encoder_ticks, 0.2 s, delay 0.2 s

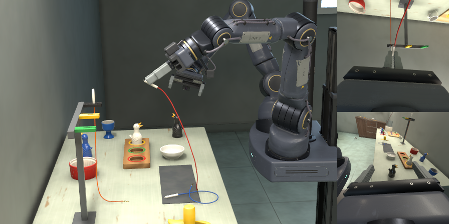R joints -2 22 -17 114 70 76 27, 428 -86 159, 14 97 -19, 96 -9 26, 110. L joints 54 5 23 68 7 43 -37, 517 562 358, 82 20 -54, -19 98 8, 5. Torso joints 388. Camera 411 2031 715, 4 -96 -29, -100 -3 -3
2029,2301,1854,3342,2839,2915,2357,110,2661,2106,2311,2826,2132,2539,1626,5,388

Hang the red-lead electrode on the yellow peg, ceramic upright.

2029,2302,1854,3342,2839,2915,2356,110,2711,2223,2359,2606,2124,2554,1645,0,388
